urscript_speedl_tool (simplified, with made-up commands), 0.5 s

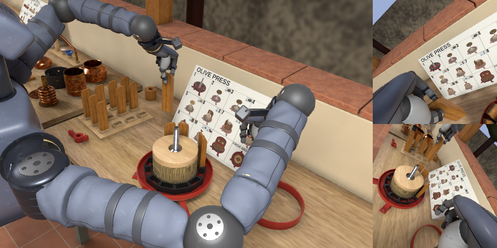R 185 512 660, 0 100 0, -27 0 96, 49, tips 15 3 125, 15 90 125, 6 44 75, -10 40 66, -22 39 60. L -40 493 1004, 0 100 1, -52 1 -85, 6, tips 15 -32 124, 16 -60 126, 6 -45 63, -10 -43 56, -22 -42 51. Base. Camera 833, 2 56 83, 100 -4 0

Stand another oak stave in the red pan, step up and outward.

right: speedl(in_tool([0.000, 0.000, 0.000, 0.00, 0.00, 0.00]), a=5)
right: rq_move(125)
right: set_thumb([0.000, 0.000, 0.000])
right: set_index([0.000, 0.000, 0.000])
right: set_middle([0.000, 0.000, 0.000])
right: set_ring([0.000, 0.000, 0.000])
right: set_little([0.000, 0.000, 0.000])
left: speedl(in_tool([0.282, 0.055, -0.041, 0.00, 0.00, 1.15]), a=5)
left: rq_move(255)
left: set_thumb([0.000, 0.000, 0.000])
left: set_index([0.000, 0.000, 0.000])
left: set_middle([0.000, 0.000, 0.000])
left: set_ring([0.000, 0.000, 0.000])
left: set_little([0.000, 0.000, 0.000])
set_base([0.000, 0.000, 0.000])
